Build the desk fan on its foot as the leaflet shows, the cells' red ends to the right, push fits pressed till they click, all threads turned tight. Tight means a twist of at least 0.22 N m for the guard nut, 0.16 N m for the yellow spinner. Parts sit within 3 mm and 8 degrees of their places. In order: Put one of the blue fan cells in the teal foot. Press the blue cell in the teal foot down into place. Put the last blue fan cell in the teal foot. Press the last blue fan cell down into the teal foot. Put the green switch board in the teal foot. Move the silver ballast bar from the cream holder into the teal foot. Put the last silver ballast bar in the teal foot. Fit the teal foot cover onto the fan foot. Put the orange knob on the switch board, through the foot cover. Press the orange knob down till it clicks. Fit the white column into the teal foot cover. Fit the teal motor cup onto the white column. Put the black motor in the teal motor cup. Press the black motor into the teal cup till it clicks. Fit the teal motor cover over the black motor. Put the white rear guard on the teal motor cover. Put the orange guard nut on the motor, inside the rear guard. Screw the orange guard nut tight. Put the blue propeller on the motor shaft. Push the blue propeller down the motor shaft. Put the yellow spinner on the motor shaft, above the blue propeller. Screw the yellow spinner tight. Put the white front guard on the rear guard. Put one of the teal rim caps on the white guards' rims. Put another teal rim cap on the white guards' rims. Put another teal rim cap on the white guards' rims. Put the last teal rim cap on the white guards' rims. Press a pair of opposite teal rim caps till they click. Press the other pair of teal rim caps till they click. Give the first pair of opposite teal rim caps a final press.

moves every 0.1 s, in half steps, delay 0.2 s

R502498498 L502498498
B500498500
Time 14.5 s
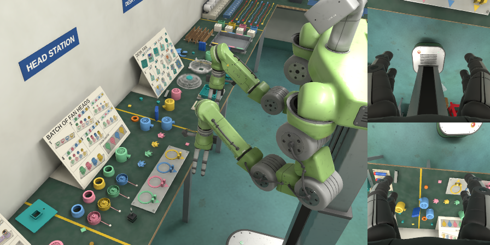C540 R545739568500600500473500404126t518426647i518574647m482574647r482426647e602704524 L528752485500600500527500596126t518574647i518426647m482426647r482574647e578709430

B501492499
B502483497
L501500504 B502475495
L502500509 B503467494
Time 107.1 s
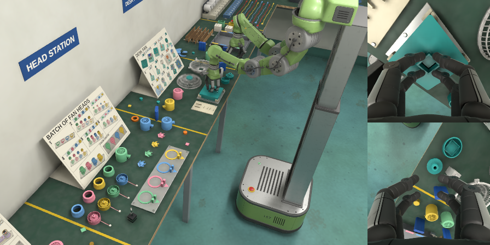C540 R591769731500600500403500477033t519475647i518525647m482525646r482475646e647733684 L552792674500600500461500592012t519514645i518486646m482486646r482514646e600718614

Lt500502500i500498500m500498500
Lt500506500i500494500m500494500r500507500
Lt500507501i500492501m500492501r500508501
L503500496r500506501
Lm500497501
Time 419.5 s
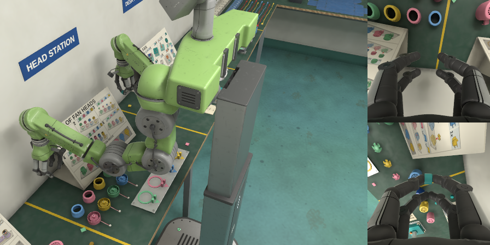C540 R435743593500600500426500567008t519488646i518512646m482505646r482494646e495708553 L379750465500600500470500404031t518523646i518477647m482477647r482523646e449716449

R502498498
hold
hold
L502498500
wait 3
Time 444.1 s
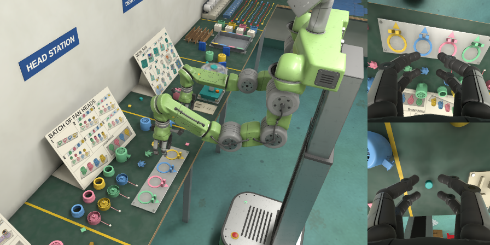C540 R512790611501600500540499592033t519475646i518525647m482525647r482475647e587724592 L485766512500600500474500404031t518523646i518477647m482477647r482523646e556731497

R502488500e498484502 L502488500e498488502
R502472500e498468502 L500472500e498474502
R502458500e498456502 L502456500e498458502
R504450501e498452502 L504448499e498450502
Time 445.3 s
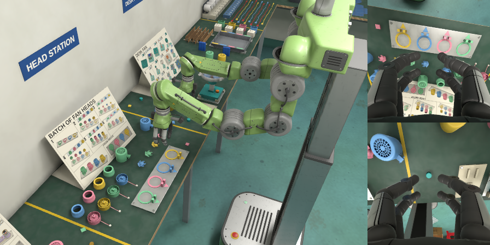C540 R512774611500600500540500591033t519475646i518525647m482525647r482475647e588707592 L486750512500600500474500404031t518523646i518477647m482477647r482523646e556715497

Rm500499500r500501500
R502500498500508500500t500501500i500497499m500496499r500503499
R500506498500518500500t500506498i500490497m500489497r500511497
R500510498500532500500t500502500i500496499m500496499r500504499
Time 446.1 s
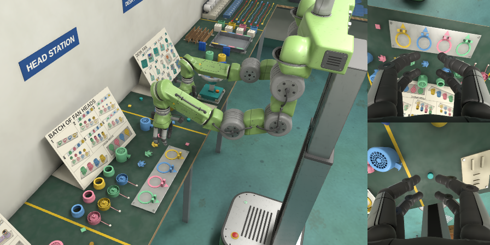C540 R512776611500600500564500577028t519477646i518521646m482521646r482479646e587709592 L486749512500600500474500403031t518523646i518477647m482477647r482523646e556715497

R503514496500558500500
R503512496500558500500
R503512496500560500500
R500512498500560500500
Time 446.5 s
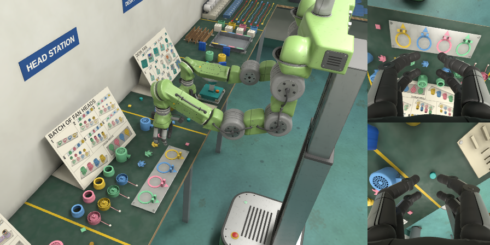C540 R512780610500600500591500541031t519476647i518523647m482523647r482477647e587712592 L486749512500600500474500403031t518523646i518477647m482477647r482523646e557715497

R500512498500558500500
R503512496500558500500
R503512496500558500500
R502512498500558502500
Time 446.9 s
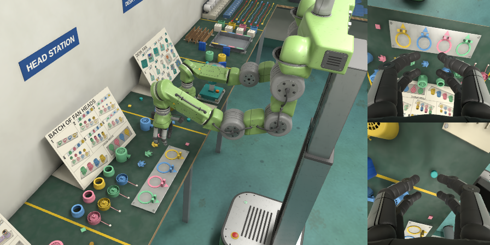C540 R512783609500600500600500497031t519476647i518523647m482523647r482477647e587715591 L486749512500600500474500403031t518523646i518477647m482477647r482523646e556715497

R502512498500560502500
R503512496500560500500
R501512496500558500500
R501514496500558500500
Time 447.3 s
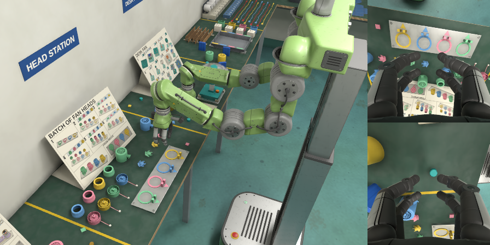C540 R512786609500600500588500453031t519476647i518523647m482523647r482477647e588717591 L486749512500600500474500403031t518523646i518477647m482477647r482523646e557715497

R503516496500560500500
R502514498500556500500
R502514498500550500500
R502518498500536500500
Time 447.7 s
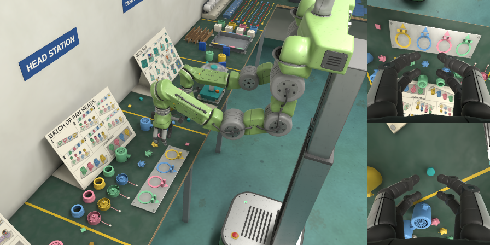C540 R512789608500600500564500423031t519476647i518523647m482523647r482477647e587719591 L486749512500600500474500403031t518523646i518477647m482477647r482523646e556715497

R502522498500520502500
R502516498500510502500
hold
hold
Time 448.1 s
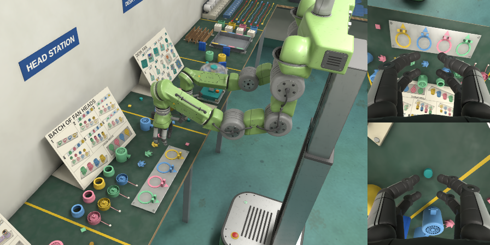C540 R512794608500600500539500408031t519476647i518523647m482523647r482477647e587721591 L486749512500600500474500403031t518523646i518477647m482477647r482523646e557715497

R502502500
R500514502
R500526502
R502526500
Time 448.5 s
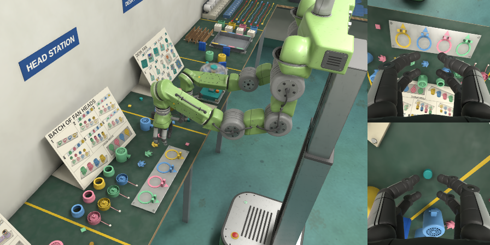C540 R512794608500600500538500408031t519476647i518523647m482523647r482477647e587721591 L486749512500600500474500403031t518523646i518477647m482477647r482523646e557715497

R502518500
R502508500502498500500
hold
R502498498500500500500
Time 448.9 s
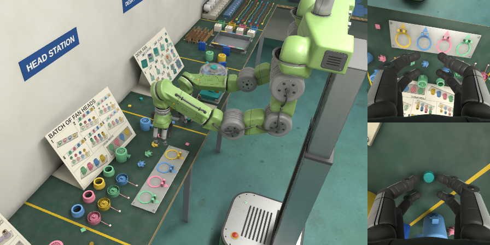C540 R512800608500600500538500408031t519476647i518523647m482523647r482477647e586722591 L486749512500600500474500403031t518523646i518477647m482477647r482523646e556715497

Rt500503500i500497500m500497500r500503500
R502500500t500506500i500495500m500495500r500505500
Rm500495500r500505500
Rt500506500i500495500m500495500r500505500 L502498500
Rt500505500i500495500m500495500r500505500
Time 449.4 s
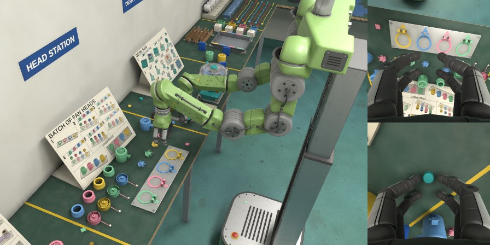C540 R512800608500600500539500408028t519478647i518522647m482522647r482478647e586722591 L486749512500600500474500403031t518523646i518477647m482477647r482523646e557715497

Rt500505500i500495500m500495500r500505500
Rt500501500i500500499m500495500r500505500
Rt500500499i500500499m500495500r500505500
Rm500495500r500505500
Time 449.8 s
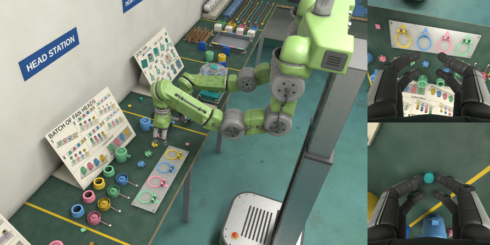C540 R512800608500600500539500408017t519484647i518517647m482516647r482485647e586722591 L486749512500600500474500403031t518523646i518477647m482477647r482523646e556715497

Rm500494500r500505500
Rm500494500r500505500
Rm500494500r500505500
Rt500504498i500494498m500494497r500506497
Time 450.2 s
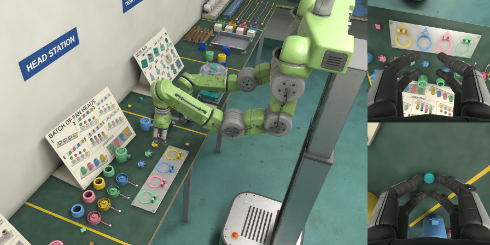C540 R512800608500600500539500408018t519484647i518518646m482510647r482490647e586722591 L486749512500600500474500403031t518523646i518477647m482477647r482523646e556715497

Rt500513495i500482493m500483491r500517491
Rt500520491i500471486m500473482r500527483
Rt500521490i500470485m500471481r500529482
Rt500521490i500470485r500529482
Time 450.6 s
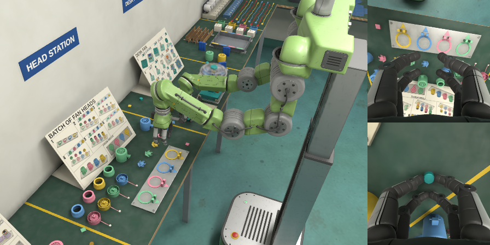C540 R512800608500600500539500408015t519485646i518517646m482505646r482494646e586722591 L486749512500600500474500403031t518523646i518477647m482477647r482523646e556715497

Rr500528482
hold
hold
R502476500500506500500
R504450501500512500500
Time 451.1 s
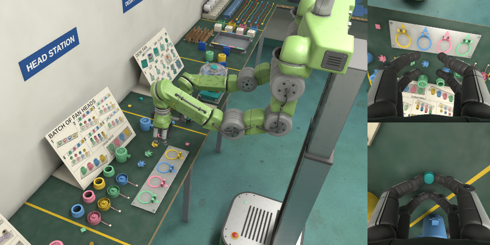C540 R512800608500600500539500408013t519486646i518516646m482505645r482495645e586722591 L486749512500600500474500403031t518523646i518477647m482477647r482523646e556715497

R504428501500522500500
R505412503500534500500
R507400507500544500500e499472504
R508396512500550500500
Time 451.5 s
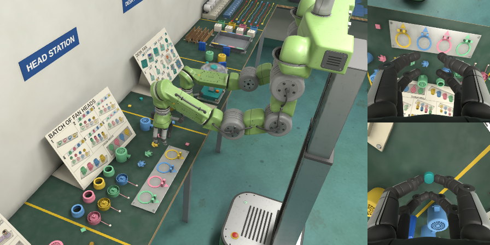C540 R512788608500600500527500404013t519486646i518516646m482505645r482495645e587721591 L486749512500600500474500403031t518523646i518477647m482477647r482523646e556715497

R511398518500554498500
R516402524498556498500
R518408530498558500500
R521416539500558498500
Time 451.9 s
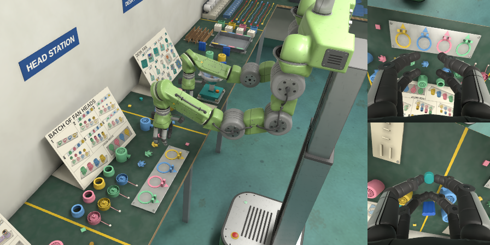C540 R513769611499600501494501400013t519486646i518516646m482505645r482495645e588715592 L486749512500600500474500404031t518523646i518477647m482477647r482523646e557714497

R525424548500558498500
R530434555498558498500
R532446562498556498500
R534456566500556500500
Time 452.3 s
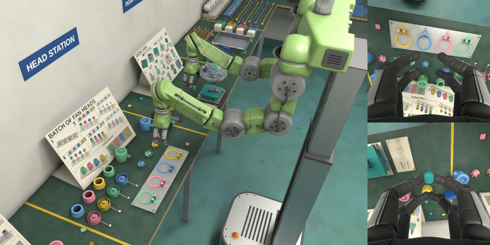C540 R518748620499600500447500415013t519486646i518516646m482505645r482495645e589709595 L486749512500600500474500404031t518523646i518477647m482477647r482523646e556714497

R537466569500558500500
R537474571500556498500
R536478575500556498500
R536482575502556500500
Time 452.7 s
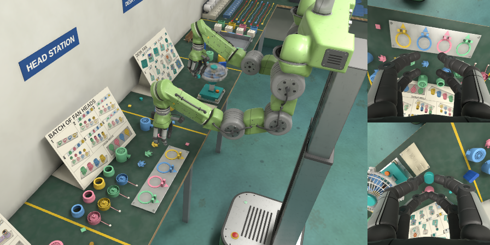C540 R526740635499600500416499446013t519486646i518516646m482505645r482495645e590704601 L486749512500600500474500404031t518523646i518477647m482477647r482523646e557714497

R536486575502556500500
R538488573500556500500
R543492572500556500500
R545494570500556500500
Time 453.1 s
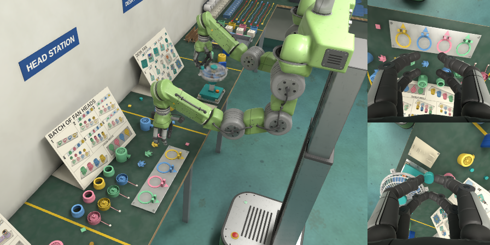C540 R533736652500600500401500486013t519486646i518516646m482505645r482495645e592702609 L486749512500600500474500403031t518523646i518477647m482477647r482523646e557714497

R551496569500558498500
R558498567502558498500
R567500562502556500500
R574502556502556500500
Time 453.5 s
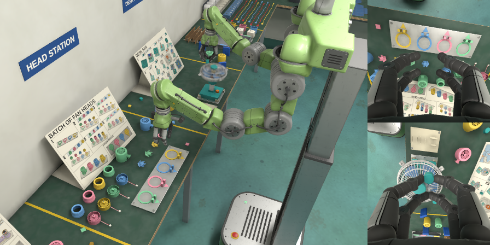C540 R542735666500600499403500524013t519486646i518516646m482505645r482495645e595701617 L486749512500600500474500403031t518523646i518477647m482477647r482523646e557714497

R584504550500556500500
R591510543500554500500
R593522537500552500500
R588536530500550498500
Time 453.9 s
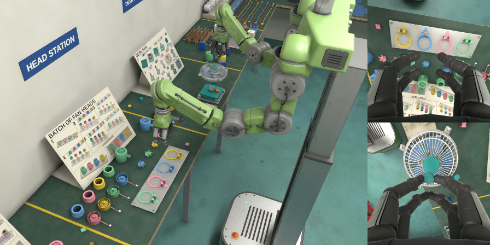C540 R561737680499600500426500567013t519486646i518516646m482505645r482495645e602702621 L486749512500600500474500403031t518523646i518477647m482477647r482523646e557714497

R567550520500542498500
R545558511502532498500
R524552505502522498500
R508540500500512500500
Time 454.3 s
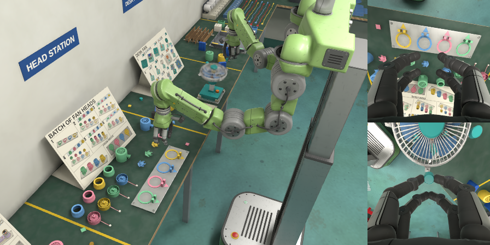C540 R577746686500600500454500589013t519486646i518516646m482505645r482495645e610709622 L486749512500600500474500403031t518523646i518477647m482477647r482523646e556714497

R503520496500504500500
R503504496
R501498496
hold
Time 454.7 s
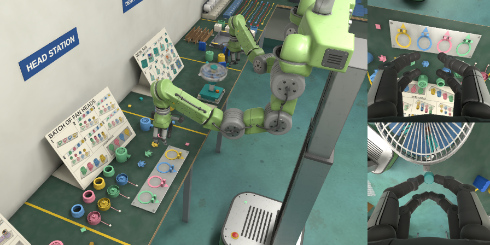C540 R579754687500600500461500592013t519486646i518516646m482505645r482495645e612717622 L486749512500600500474500404031t518523646i518477647m482477647r482523646e556714497

hold
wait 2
R501496496
R501496496
hold
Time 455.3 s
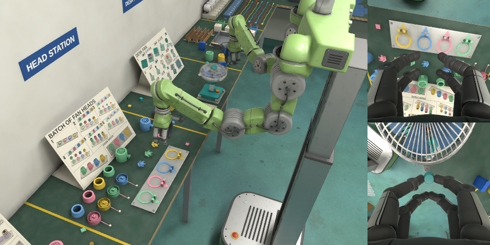C540 R579754687500600500461500592013t519486646i518516646m482505645r482495645e612717622 L486749512500600500474500404031t518523646i518477647m482477647r482523646e556714497

hold
R494502491
R487506485
R490508488
R497510493e501502496
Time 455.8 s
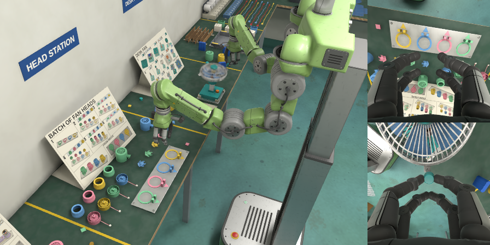C540 R578754686500600500461500592013t519486646i518516646m482505645r482495645e612717621 L486749512500600500474500403031t518523646i518477647m482477647r482523646e556714497

R503510496e500500498
R502508498e500500498
R502506498e500502500
Re500500502
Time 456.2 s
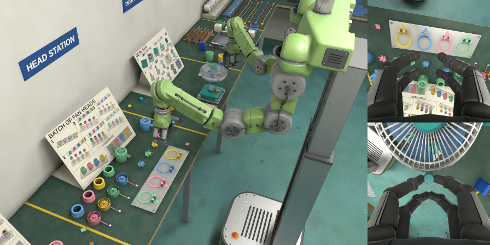C540 R577756684500600500461500592013t519486646i518516646m482505645r482495645e612718620 L486749512500600500474500403031t518523646i518477647m482477647r482523646e556714497

hold
hold
hold
R501500496
